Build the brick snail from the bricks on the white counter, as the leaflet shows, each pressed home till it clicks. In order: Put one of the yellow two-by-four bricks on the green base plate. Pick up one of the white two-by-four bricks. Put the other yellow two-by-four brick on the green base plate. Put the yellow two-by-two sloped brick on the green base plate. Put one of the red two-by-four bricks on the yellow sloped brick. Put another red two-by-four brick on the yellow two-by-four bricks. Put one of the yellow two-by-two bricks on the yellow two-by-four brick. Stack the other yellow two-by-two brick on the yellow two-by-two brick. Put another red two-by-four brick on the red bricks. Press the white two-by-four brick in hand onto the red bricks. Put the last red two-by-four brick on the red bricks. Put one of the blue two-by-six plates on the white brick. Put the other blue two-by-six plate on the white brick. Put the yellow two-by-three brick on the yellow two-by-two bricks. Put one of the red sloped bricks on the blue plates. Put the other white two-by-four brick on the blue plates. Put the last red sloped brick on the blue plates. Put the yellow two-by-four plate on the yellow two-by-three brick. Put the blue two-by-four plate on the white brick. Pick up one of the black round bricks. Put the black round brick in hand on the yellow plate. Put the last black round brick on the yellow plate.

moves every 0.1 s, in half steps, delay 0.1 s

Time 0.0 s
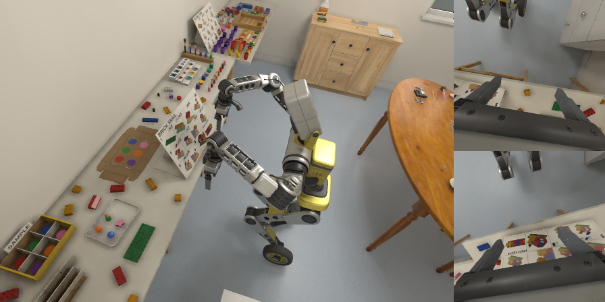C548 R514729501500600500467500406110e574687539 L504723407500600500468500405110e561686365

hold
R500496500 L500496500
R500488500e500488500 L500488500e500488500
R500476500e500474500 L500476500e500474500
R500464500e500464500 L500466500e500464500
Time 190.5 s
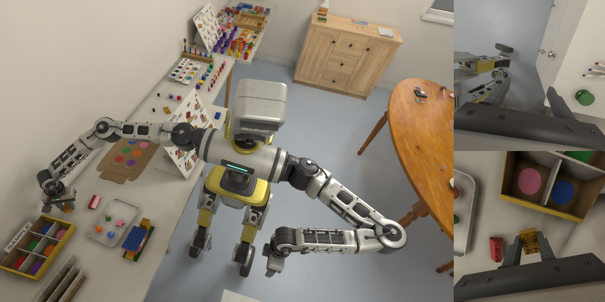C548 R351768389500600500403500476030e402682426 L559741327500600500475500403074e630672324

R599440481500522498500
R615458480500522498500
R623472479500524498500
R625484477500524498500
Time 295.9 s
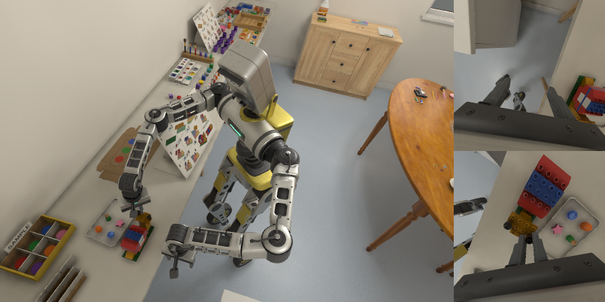C548 R430753378500600500412500453014e443685448 L478746328500600500404500529075e549678319

R500508500
R500510500
R499508501
R499506501
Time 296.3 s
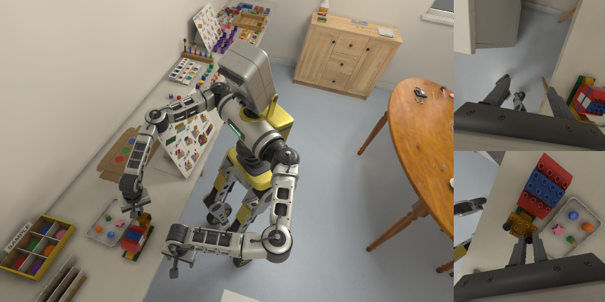C548 R430755378500600500412500453014e443685448 L478746328500600500404500529075e549678319

hold
R500502500
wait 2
R500506500
R501512501501500499500
R501514501
R501510501
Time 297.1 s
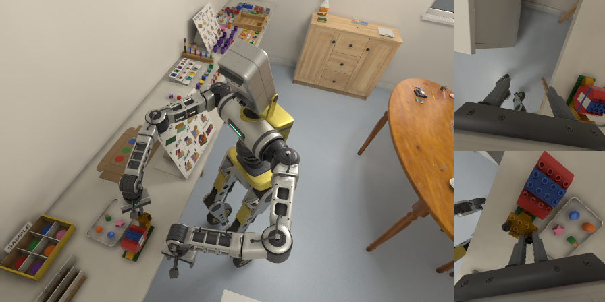C548 R429756378500600500412500453014e444686448 L479746328500600500404500529075e549678319

R501506501
R500502500500500500500
hold
hold
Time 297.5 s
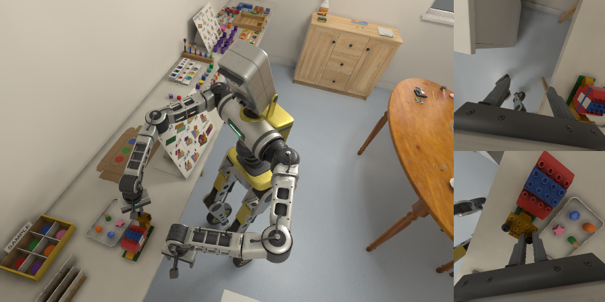C548 R429756378500600500412500453014e444686448 L478746328500600500404500529075e549678319

R500500500500500500512
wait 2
R500500500
R500498500
R500484500
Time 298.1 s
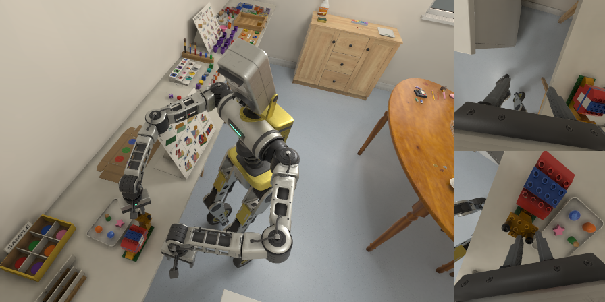C548 R429756379500600500412500453026e444686448 L478746328500600500404500529075e549678319

R500464500
R501434501
R503412506500500500534
R509402516
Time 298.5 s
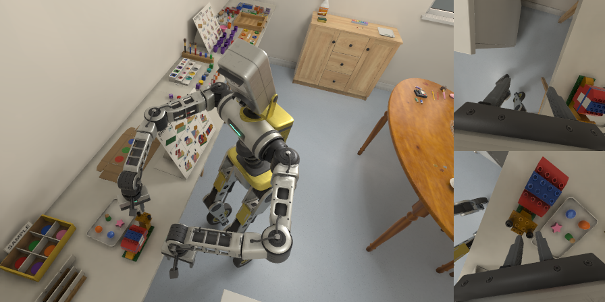C548 R430748379500600500412500453026e442682449 L478746328500600500404500529075e549678319

R517406530
R527430549
R536460562
R536486559
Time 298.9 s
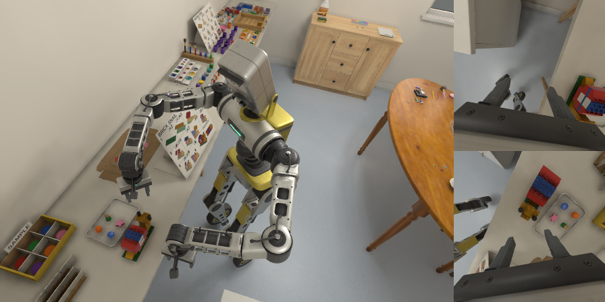C548 R433729385500600500412499453060e438672457 L478746328500600500404500529075e549678319

R528500548
R516508529
R507510513
hold
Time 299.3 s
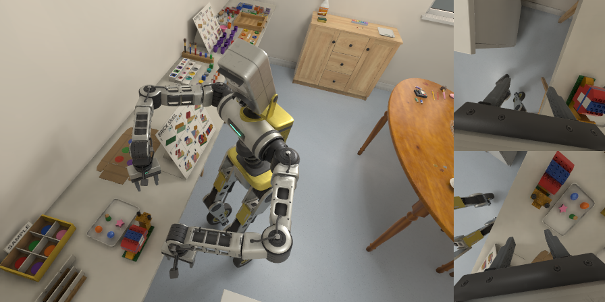C548 R439728395500600500412499453060e434671468 L478746328500600500404500529075e549678319

R501502501
hold
hold
hold
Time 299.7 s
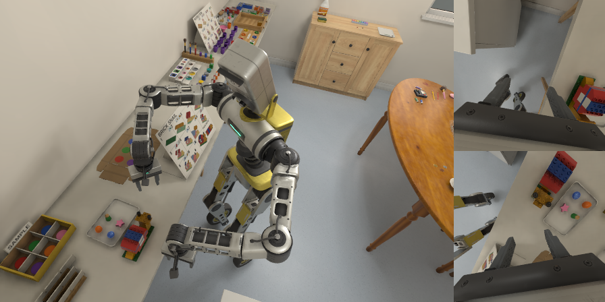C548 R440729396500600500412500453060e434671468 L478746328500600500404500529075e549678319

hold
hold
hold
hold
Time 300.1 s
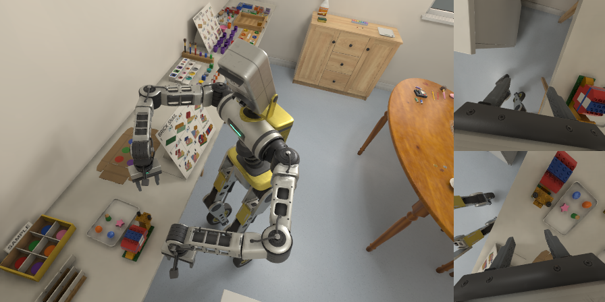C548 R440729396500600500412500453060e434671468 L478746328500600500404500529075e549678319

hold
hold
hold
hold
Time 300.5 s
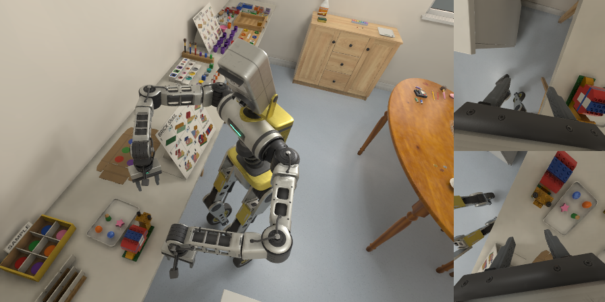C548 R440729396500600500412500453060e434671468 L478746328500600500404500529075e549678319

done
